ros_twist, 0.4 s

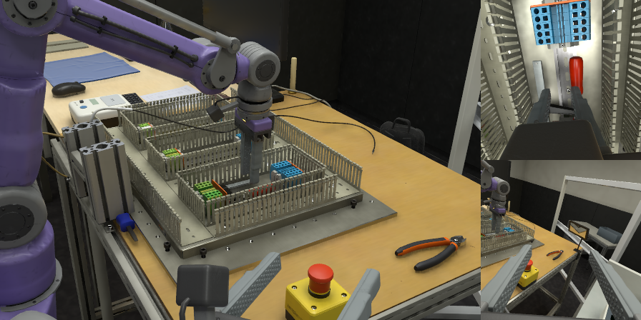R 486 -63 297, 23 97 -7, 96 -22 17, 80. L 278 501 74, -5 5 -100, 70 -71 -8, 28. Camera 520 -428 593, -24 86 -45, 96 27 0

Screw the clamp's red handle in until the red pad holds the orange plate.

right_twist: {linear: {x: 0.000, y: 0.000, z: 0.000}, angular: {x: 0.00, y: 0.00, z: 0.00}}
right_gripper: {position: 0.080}
left_twist: {linear: {x: 0.076, y: -0.005, z: -0.032}, angular: {x: 0.15, y: 0.15, z: -0.03}}
left_gripper: {position: 0.028}
